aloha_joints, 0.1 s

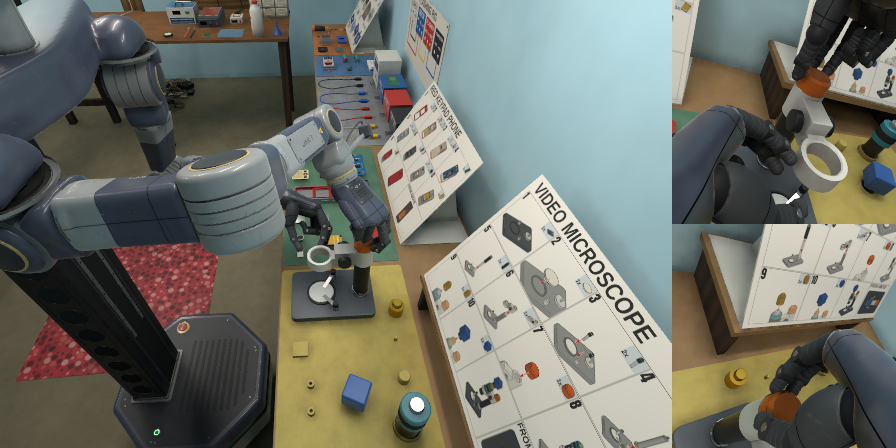R joints 8 105 -108 81 74 -91 118, 559 -70 197, 1 1 -100, 69 -72 0, 22, tips 24 30 123, 23 64 124, 5 71 125, -10 43 56, -22 42 51. L joints -81 -10 58 116 30 -46 49, 441 -32 141, 9 -86 -50, -99 -11 0, 30, tips 15 -24 124, 24 -69 125, 6 -69 125, -10 -40 66, -22 -39 60. Torso joints 589. Base. Camera 461 -567 739, 5 70 -71, 100 -6 1
[-1.421, -0.180, 1.017, 2.016, 0.524, -0.795, 0.861, 0.31, 0.015, -0.024, 0.124, 0.024, -0.069, 0.125, 0.006, -0.069, 0.125, -0.010, -0.040, 0.066, -0.022, -0.039, 0.060, 0.148, 1.831, -1.887, 1.405, 1.293, -1.590, 2.057, 0.23, 0.024, 0.030, 0.123, 0.023, 0.064, 0.124, 0.005, 0.071, 0.125, -0.010, 0.043, 0.056, -0.022, 0.042, 0.051, 0.589, 0.000, 0.000, 0.000]

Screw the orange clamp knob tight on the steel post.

[-1.421, -0.185, 1.011, 2.020, 0.519, -0.793, 0.868, 0.31, 0.015, -0.024, 0.124, 0.024, -0.069, 0.125, 0.006, -0.069, 0.125, -0.010, -0.041, 0.066, -0.021, -0.039, 0.060, 0.152, 1.836, -1.886, 1.420, 1.303, -1.606, 2.062, 0.10, 0.025, 0.030, 0.123, 0.023, 0.065, 0.124, 0.005, 0.072, 0.125, -0.010, 0.043, 0.056, -0.021, 0.041, 0.051, 0.589, 0.000, 0.000, 0.000]
